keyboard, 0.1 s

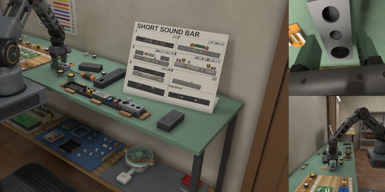R -477 650 1644, 0 100 0, -51 0 -86, 57. Base. Camera 695, 2 46 89, 100 -4 0

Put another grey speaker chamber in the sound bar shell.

> d1 f4
